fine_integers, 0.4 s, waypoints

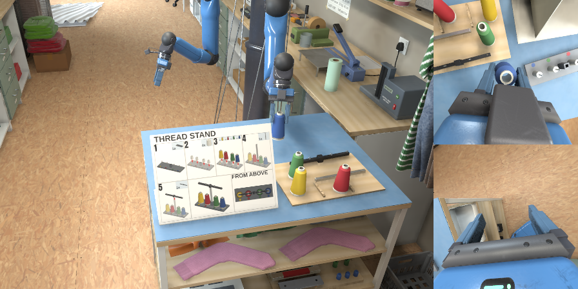R 430 -246 953, 41 -2 -91, -58 -78 -24, 94. L 469 540 1051, 38 28 -88, 58 -81 0, 45. Base. Camera 1669 1296 1836, -62 -56 -54, -68 74 2
42998,-24575,95282,-27892,9885,-6085,9400,46931,54037,105123,-27697,-8853,-6946,4478,0,0,0

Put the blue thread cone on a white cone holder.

42990,-24588,95280,-27890,9880,-6086,9400,56087,41800,102857,-28287,-7565,-7133,3503,-5,22,-4
